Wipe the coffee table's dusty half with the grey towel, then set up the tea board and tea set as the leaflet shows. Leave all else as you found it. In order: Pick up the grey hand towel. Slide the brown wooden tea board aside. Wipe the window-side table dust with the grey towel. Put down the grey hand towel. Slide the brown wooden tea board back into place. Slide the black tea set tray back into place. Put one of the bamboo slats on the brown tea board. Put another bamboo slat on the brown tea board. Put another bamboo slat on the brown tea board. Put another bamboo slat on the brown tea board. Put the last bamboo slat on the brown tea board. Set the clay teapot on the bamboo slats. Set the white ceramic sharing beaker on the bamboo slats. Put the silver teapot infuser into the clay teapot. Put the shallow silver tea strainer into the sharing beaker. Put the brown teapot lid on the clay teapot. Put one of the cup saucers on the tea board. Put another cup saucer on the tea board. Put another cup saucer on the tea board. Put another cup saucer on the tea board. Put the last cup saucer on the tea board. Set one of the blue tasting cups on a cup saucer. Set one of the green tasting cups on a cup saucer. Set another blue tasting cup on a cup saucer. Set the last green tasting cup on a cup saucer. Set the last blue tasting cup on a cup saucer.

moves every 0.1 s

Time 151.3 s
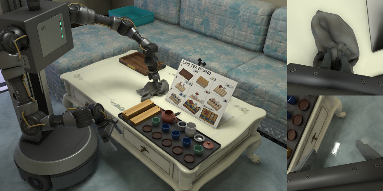C533 R468746513549587498480509402110e372707502 L524759672520598503525498403018e468656697

L502454506499501504500
L501443506499500505500
L500442507499500508500e505464509
L501442507498500511500e508464501
L501442507498500513500e509465494
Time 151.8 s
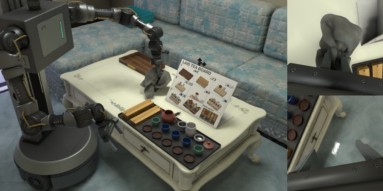C533 R468745513549587498480509402110e373707502 L525732675509600501526499403018e470641702

L502442508499500511500e508464493
Re500499499 L503442509499500508500e508459495
L507443513e505457497
L511446517500499501500e502461499
L514459519502499494500e494474513
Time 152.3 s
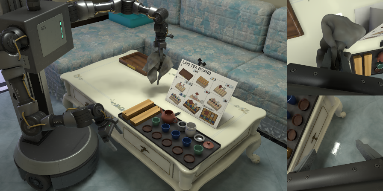C533 R468745513549587498480509402110e373707501 L528704682501600500528500404018e473622701

L517471519503499487500e486485526
L516485518504500483500e482495531
R500500499 L516490515504500481500e481498530
L515495513504500481500
L515497513504500481500
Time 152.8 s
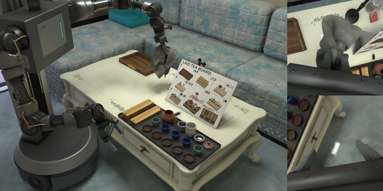C533 R468746512549587498480509402110e373707501 L536698690530595508528499404018e465618713

L514500514504500481500
L515503515504500481500
L519512520505500483500
L523524525504499486500
L522538526503499491500
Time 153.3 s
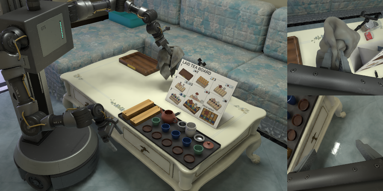C533 R468746512549587498480509402110e373707501 L546704700555582515530498404018e459624721

R500500501 L516547523502499495500
L510550516
L505548511500500500500
L503545507500500501500e508520485
L502543506
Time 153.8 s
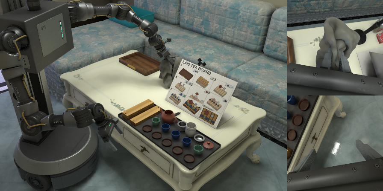C533 R468745513549587498480509402110e373707501 L550728707556581517531499405018e462635716

L502542505
L501543506500499500500
L502542506
L502541506
R500500499 L502535503501500499500
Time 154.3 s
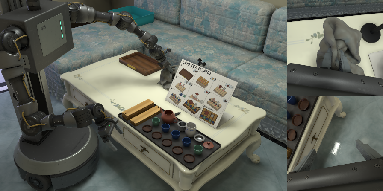C533 R468746513549587498480509402110e372707501 L551749710555582517532499405018e465650706

L501527502
L500515501
hold
hold
L500500500
hold
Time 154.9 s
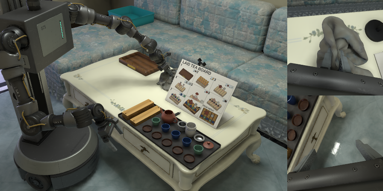C533 R468746513549587498480509402110e372707501 L551754710556581518532499405018e465656701

hold
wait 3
L500499500500500499540
L500499500500500499540
L500498500500500500540
L500498500500500500539
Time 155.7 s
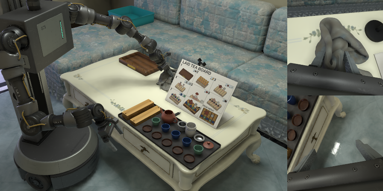C533 R468746513549587498480509402110e372707501 L551754710556581518532499405055e465656702

R500500501 L500498501
L500498501
L500490500
L499478500
L497463503
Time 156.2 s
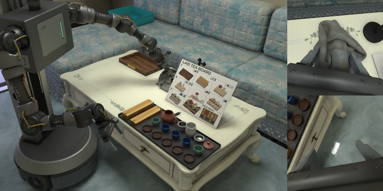C533 R468746513549587498480509402110e373707501 L551750710556581518532499405080e465652705

L493455506499499501503
L481462514498497504500
L468476523497495507508e484472531
L458488531496493510500
L453495534494492513505
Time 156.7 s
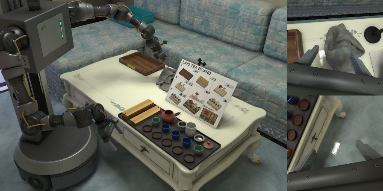C533 R468746513549587498480509402110e372707501 L540734719549585518538498407088e458637721

L451500535494491514500
R500500499 L452503534495491513504
L451506534495492512500
L451508534494492512504
L451510535493492512500
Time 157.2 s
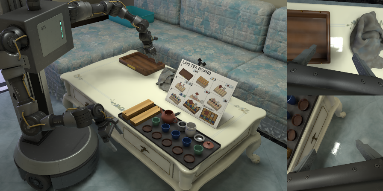C533 R468746513549587498480509402110e372707501 L515736736527595515551499414101e447634732

L452511534493492511504
L453513533493492510500
L452514533493492510504
L454514531493492510500
L457513530494493510500
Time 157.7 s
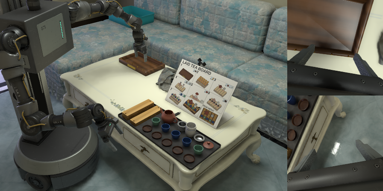C533 R468746513549587498480509402110e372707501 L492742752508600505563499422109e438634738

R500500501 L466510524495494508500
L475508518497496506500
L487504509498498503500
hold
hold
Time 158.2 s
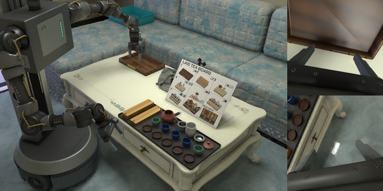C533 R468746513549587498480509402110e373707501 L481746760500600499567500426109e437636738

hold
L500509499
L500518499
L500528499
L500531500
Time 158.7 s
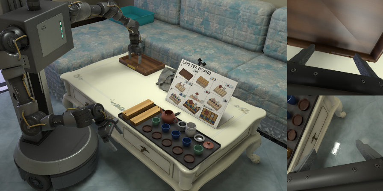C533 R468746513549587498480509402110e372707501 L481752759499600499567500426109e440640736

L500529500
L500523500
L500518500
L500514500
L501508500
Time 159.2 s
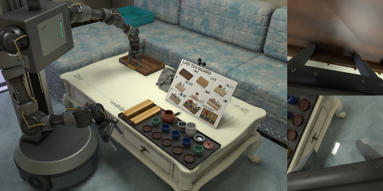C533 R468746513549587498480509402110e373707501 L481764759499600499567500426109e443651730

hold
L500500500
R499500499 L500500499
hold
L498500497e500493502
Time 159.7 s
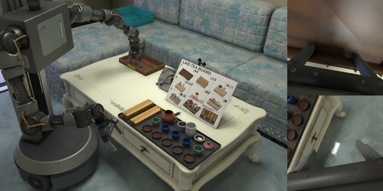C533 R468746513549587498480509402110e372707501 L481765759500600500567500426109e443652730

L493500493
L488499486
L485499477
R501499501 L483499469
L481499463
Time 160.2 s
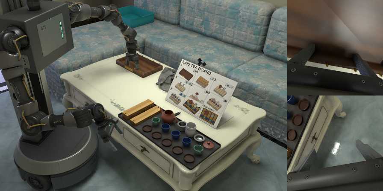C533 R468745513549587498480509402110e373707501 L475765749499600500567501426109e440645735

R500500499 L480499459
L480499457
L479500456
L478500456
L478500456
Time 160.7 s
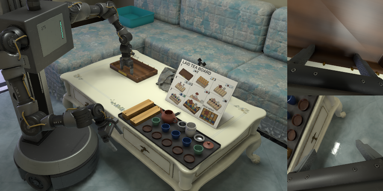C533 R468746513549587498480509402110e373707501 L465764728500600500567500426109e436641738

L479500456
L479501456
L479500456
L479500458e508504494
R500500501 L479500459
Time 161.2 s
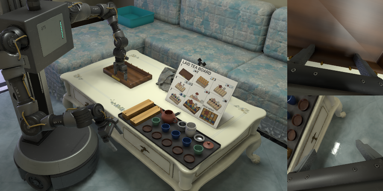C533 R468745513549587498480509402110e373707501 L454764707500600500567500426109e437642737

L479500458
L478501458
L479501457
L479500457
L480500457
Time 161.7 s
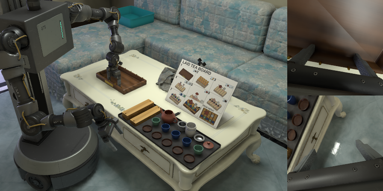C533 R468746513549587498480509402110e373707501 L444764686500600500567500426109e442649732

L480500458
L479500458
R500500499 L480500460e520520471
R500500500 L486497469e517514476
R500500499 L494490483
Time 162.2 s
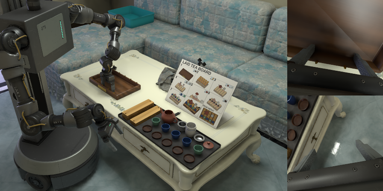C533 R468746513549587498480509402110e372707501 L435764668500600500567500426109e451658720

R500499501 L498477495
L500463499
L500460500
L501466501
R499501499 L501477501
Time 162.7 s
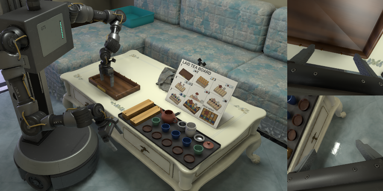C533 R468746513549587498480509402110e373707501 L435747667500600499567500426109e453651721

R500500500
R500500500 L500498501
hold
hold
L506492493
L513485486500500500481
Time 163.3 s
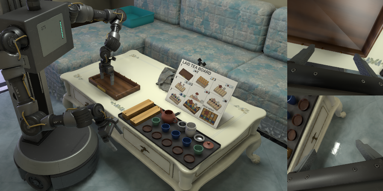C533 R468746513549587498480509402110e373707501 L436745667500600500567500426109e454649721

R500500499 L525485473
L534492463500500500461e532493461
L541498457e532496454
L542502457501500500468
R500500501 L541505457
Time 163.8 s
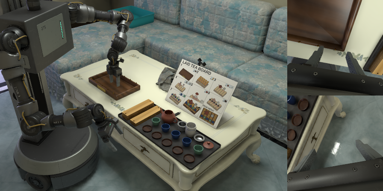C533 R468746513549587498480509402110e373707501 L453741649499600500567500426056e468647703

L541506458500500500480
L542507457
L541507457500500499481
R500500499 L540507457
L538506459500500500490e510500458
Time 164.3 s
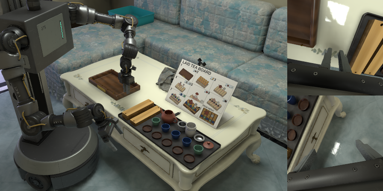C533 R468746513549587498480509402110e373707501 L474745627500600500567501426020e476649681

L530504468e507499466
L522503476e504500475
R500500501 L511502489e502500488
hold
L501500501
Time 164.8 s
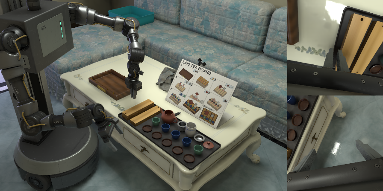C533 R468746513549587498480509402110e373707501 L483747617499600500567501426012e478648670

R499499500 L500500499
L500500499
hold
L500504501
R500500500 L501513500
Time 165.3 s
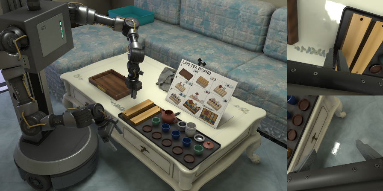C533 R468745513549587498480509402110e372707501 L483747617499600500567501426012e478649670

L501523500500501500500
L500530500
L500532500
L500527501
L500520501
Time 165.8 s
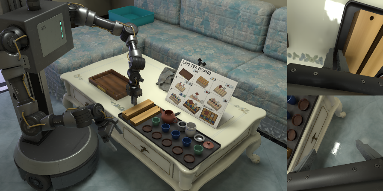C533 R468746513549587498480509402110e372707501 L484761617499600500567501426012e476657667

L500516500
L500511500
hold
hold
hold
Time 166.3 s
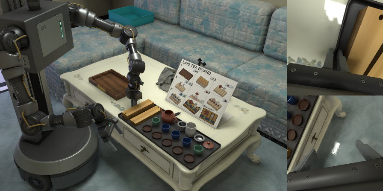C533 R468746513549587498480509402110e372707501 L484765617499600500567501425012e474660666

hold
L500500500500500499488
hold
hold
hold
hold
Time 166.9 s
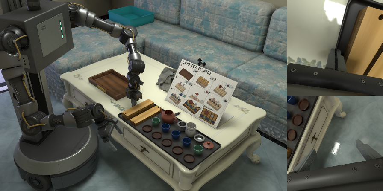C533 R468746513549587498480509402110e372707501 L484765617500600500567500426004e474660666

L496500504
L491500510
L486500516500500501500
R500499501 L484500518
L485500516
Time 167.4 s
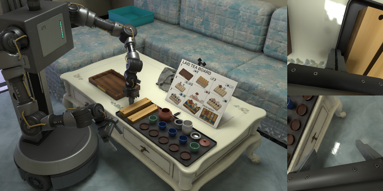C533 R468746513549587498480509402110e372707501 L479765623500600500567500426004e474660672

L488500512500500501510
L493499506500500501508
hold
L500498500
L501497500
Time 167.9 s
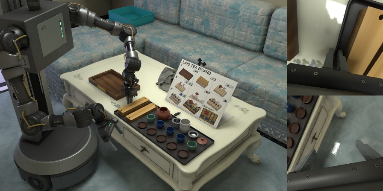C533 R468745513549587498480509402110e373707501 L476765625500600500567500426012e473660675

L500489500
R500500499 L500479499e505486504
L500467499e508478505
L500462499e508475506
L500467500
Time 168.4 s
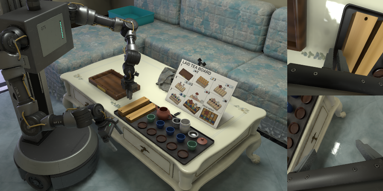C533 R468746513549587498480509402110e373707501 L476751625500600500567500426012e476653678

L500475500
L500487500
L500495500
hold
hold
L496491506
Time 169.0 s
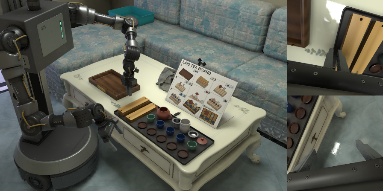C533 R468746513549587498480509402110e373707501 L476747625500600500567500426012e477649679

L492483514500500500510
R500500501 L484479528
L477482539500501500523
L472486546
L471490548500501500518
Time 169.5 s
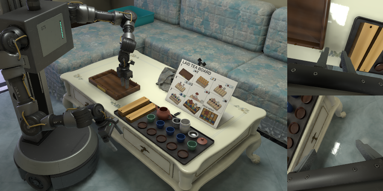C533 R468746513549587498480509402110e372707501 L467738640500600500566500425035e473644695

R499500499 L470493548500502500500
L470495549500502501510e474491548
L470495549e470490548
L470495550500501500511e464489549
L469495550500501500500
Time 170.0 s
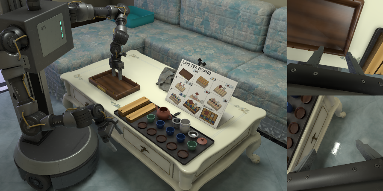C533 R468746513549587498480509402110e372707501 L452735665500600500564500424066e458639720

R500499501 L470495550500501500509
L470495549500501500500
L473495545500501500505
R500500499 L478496535
L485497525500501500500
